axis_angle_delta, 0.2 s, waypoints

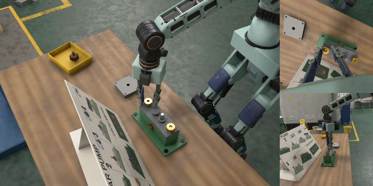R 630 75 105, 0 0 -100, -69 72 0, 38. Camera 926 619 840, -29 -60 -75, -89 45 -1

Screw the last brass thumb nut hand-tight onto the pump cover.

position: 0.0 0.0 0.4; rotation: 0.00 0.00 1.00 27.0
